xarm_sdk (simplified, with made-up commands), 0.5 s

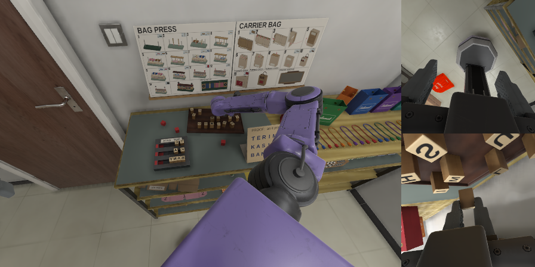R 428 -671 85, 6 -78 -62, 100 0 9, 21. L 427 176 406, 0 0 -100, 0 -100 0, 94. Head -46 51. Camera 102 -55 686, 44 -45 -78, -72 -69 0
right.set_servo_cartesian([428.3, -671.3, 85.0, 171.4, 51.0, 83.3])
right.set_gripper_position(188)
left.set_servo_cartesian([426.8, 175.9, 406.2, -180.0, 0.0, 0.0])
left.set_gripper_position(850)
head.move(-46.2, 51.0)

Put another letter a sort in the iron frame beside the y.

right.set_servo_cartesian([437.6, -527.1, 111.3, 173.5, 49.1, 73.7])
right.set_gripper_position(0)
left.set_servo_cartesian([427.1, 176.4, 406.0, -180.0, 0.0, 0.1])
